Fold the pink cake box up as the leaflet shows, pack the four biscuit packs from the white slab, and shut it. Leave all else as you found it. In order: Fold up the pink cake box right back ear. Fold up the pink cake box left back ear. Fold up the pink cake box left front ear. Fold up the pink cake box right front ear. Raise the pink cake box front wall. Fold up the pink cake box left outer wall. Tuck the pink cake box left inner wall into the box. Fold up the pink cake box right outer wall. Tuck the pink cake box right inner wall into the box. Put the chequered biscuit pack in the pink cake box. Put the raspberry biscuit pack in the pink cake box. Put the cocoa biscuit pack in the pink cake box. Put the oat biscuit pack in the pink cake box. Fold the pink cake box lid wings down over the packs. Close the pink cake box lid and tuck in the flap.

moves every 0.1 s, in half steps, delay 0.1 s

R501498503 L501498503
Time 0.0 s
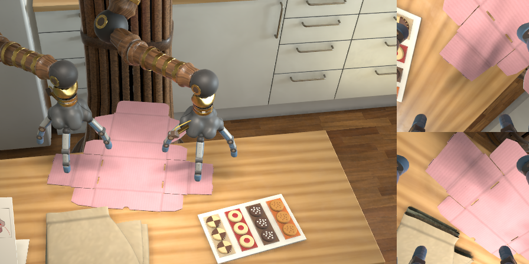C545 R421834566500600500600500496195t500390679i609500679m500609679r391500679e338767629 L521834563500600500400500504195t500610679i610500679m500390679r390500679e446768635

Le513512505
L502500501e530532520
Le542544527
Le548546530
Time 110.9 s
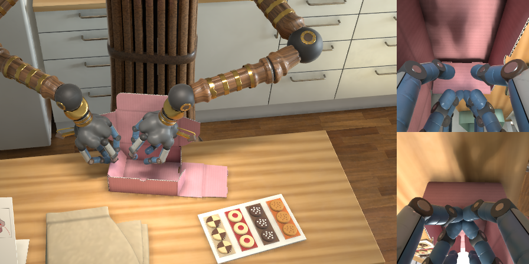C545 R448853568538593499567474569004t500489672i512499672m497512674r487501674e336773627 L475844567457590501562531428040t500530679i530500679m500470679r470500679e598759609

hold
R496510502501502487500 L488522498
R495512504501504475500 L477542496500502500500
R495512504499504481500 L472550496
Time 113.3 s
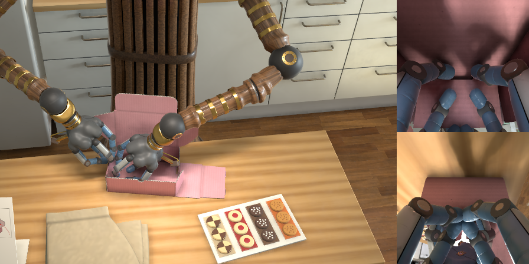C545 R446853568553585497563463568003t500489671i511499671m497512674r486502674e332780639 L459867566443582502555540427039t500530679i530500679m500472678r472501679e587779611

Lm492489503r489492503
Lm492489503r489492503
R510522503 L486498504
R511522504 L484498504r489492504
R514522503 L481498505m492488504r488492504
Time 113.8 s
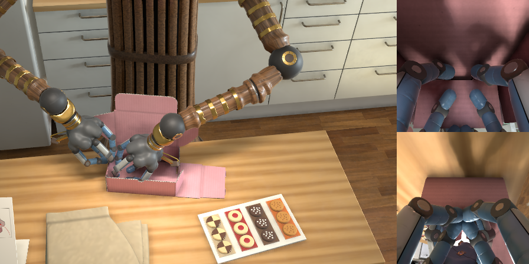C545 R446854568553585497563463568003t500489671i511499671m497512674r486502674e332780639 L459867566443582502555540427039t500530679i530500679m500471678r471500678e586779611

L481500505
R514522503
hold
L484498504m492487504r487491504
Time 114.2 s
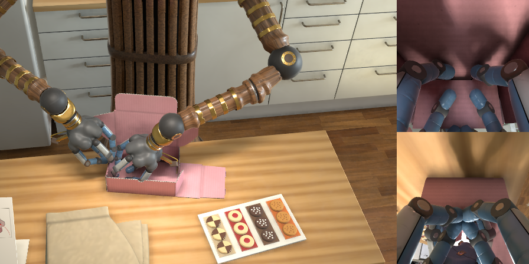C545 R446854568553585497563463568003t500490671i511499671m496512674r486502674e332780639 L458867566443582502555540427038t500529679i530500679m500471678r471500678e586779611

hold
hold
R516522504 L482498503499500497500m492486505
R519520504 L479498504500500493500r486491504
L477500503500500493500
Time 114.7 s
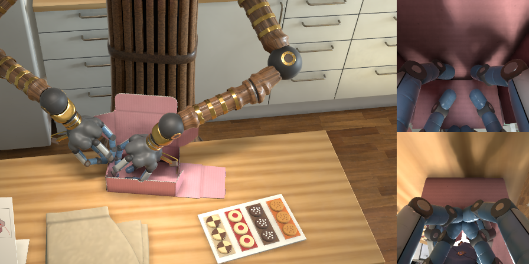C545 R446854568552585497564464568003t500490671i510499671m496512674r486502674e332780639 L458867566445583502556539427039t500530679i530500679m500471678r471500678e585778610

R519520504 L477502503500500493500
L479502504500500493500m491485505r485491505
L476504505
L476506505500498496500
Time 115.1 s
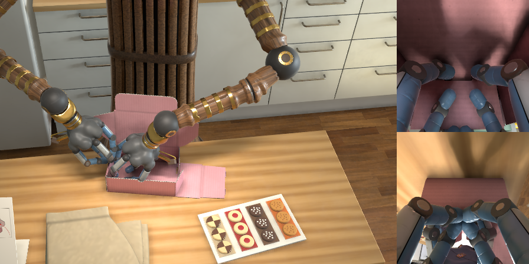C545 R446854568552585497564464568003t500490671i510499670m496512674r486502674e332779638 L458867566449586502558536427039t500530679i530500679m501471678r472500678e583777608

R521518503 Lm490485505r484491505
hold
hold
R521520503 L474508506r484491505
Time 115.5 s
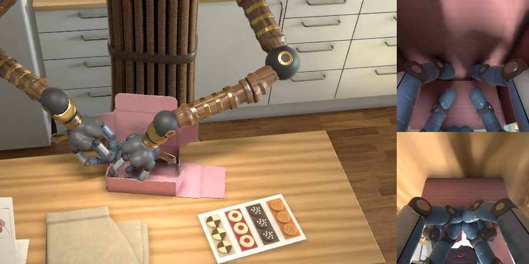C545 R446854568552586497564464568003t500490671i511499670m496512674r486502674e332779638 L458867566449586502558536427039t500530679i530500679m501471679r472500679e583777608

L472510505m489485505r483491505
hold
R523520504 L471512506
hold
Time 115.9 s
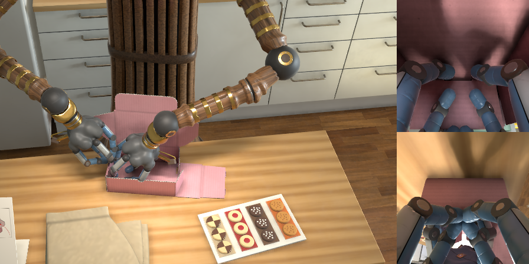C545 R446854568551586497564464568003t500490671i510499670m496512674r486502674e332779638 L457867566448585502558537427039t500530679i530500679m501471679r472500679e583777608

Lr482491505
Lm488484504
Lm487484504
Lr481491505
hold
L471510506500500493500m486484504
R521522503 L475510507r481491505
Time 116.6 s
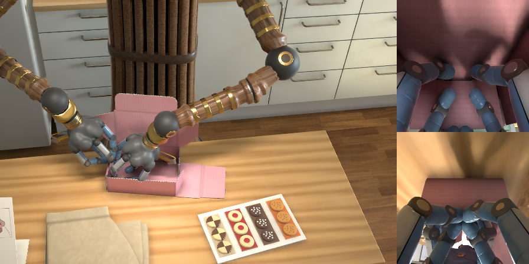C545 R446854568551586496564464568003t500489671i510499670m496512674r486502674e332779638 L457867565448585502557537427039t500530679i530500679m501471679r472500679e583778608

R520524505 L478508506e475492479
R519524504 L481506505m486484504r481491505
R516526504 L484504504r481492505
R514526503 L485502505
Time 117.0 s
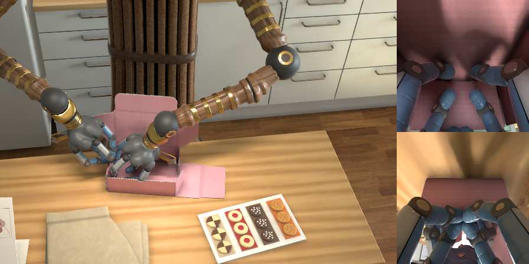C545 R446854568552585497564464568003t500490671i510499670m496513674r486502674e332780639 L458868566448586502558536427040t500529679i530500679m499470679r470499679e584777608

L488500505m488485503
Lt500501500
R513526505 Lm490486503r484494504
Lm491487503r485495504
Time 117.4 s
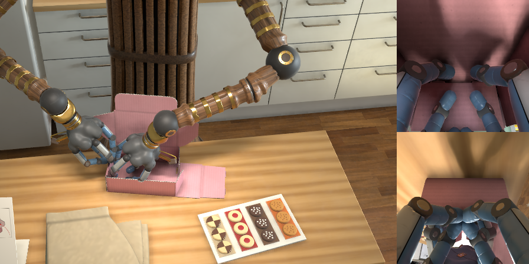C545 R446854568553585497563463568003t500490671i510500670m496513674r486503674e332780639 L458868566450586502558535427041t500529679i530500679m497469680r468498680e584776607

Lm492487503r486496504
Lm492488503
Lm493488503r487497504
L485500503500500500500
L486500504501500505500m494489503r488498504
R511526504 L488498505501500510500m494489502r488498503
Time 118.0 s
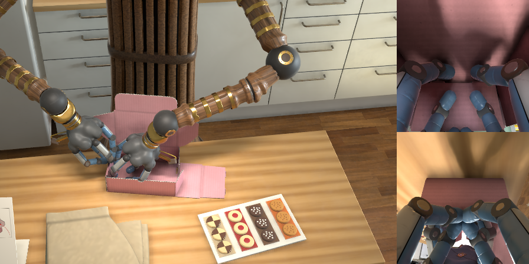C545 R446854568553585497563463568003t500490671i510500670m496513674r486503674e332780639 L458868566448586502558536427041t500529678i530500679m498469680r468498680e584777608

L488498505501500514500t500502501m495489502r489498503
R509526505 L489496503500500516500m495489503r489498503
L492496502501500514500m495489503r490497503
R509528505 L490496501502500513500m496490504
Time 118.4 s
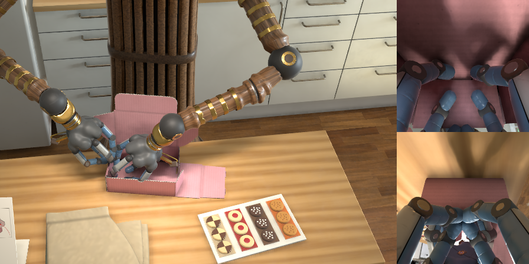C545 R446854568553585497563463568003t500490671i510500670m496513674r486503674e332780639 L458867566440580502554542427041t500529678i530500679m498469679r467501680e587781613

L489498503501500510500t500502501
L489498503m496491503r492496502
Lm496491503r493496502
L489498503m497491503
